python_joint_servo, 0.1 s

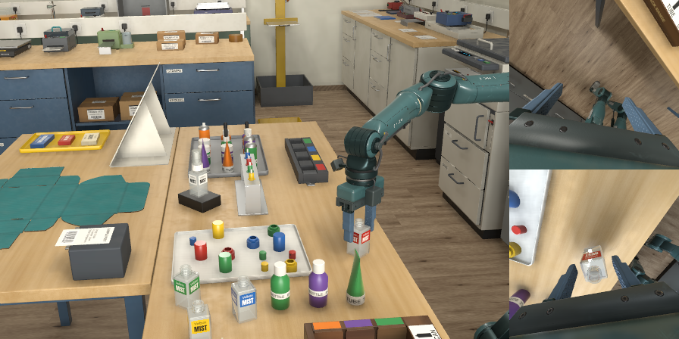R joints 92 1 -109 46 -75 78 -84, 588 -29 58, -1 0 -100, -80 -60 0, 64. L joints 105 94 -87 122 -81 106 -121, 310 417 194, 0 0 -100, 49 -87 0, 110. Torso joints 393. Base. Camera 916 1082 650, -8 -93 -36, -100 10 -2
right.servo_j([1.606, 0.016, -1.901, 0.795, -1.304, 1.367, -1.473])
right.gripper.move(0.064)
left.servo_j([1.835, 1.639, -1.525, 2.127, -1.422, 1.845, -2.118])
left.gripper.move(0.110)
torso.move(0.393)
base.move(0.000, 0.000, 0.000)

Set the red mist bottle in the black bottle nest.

right.servo_j([1.608, 0.016, -1.901, 0.796, -1.303, 1.368, -1.472])
right.gripper.move(0.024)
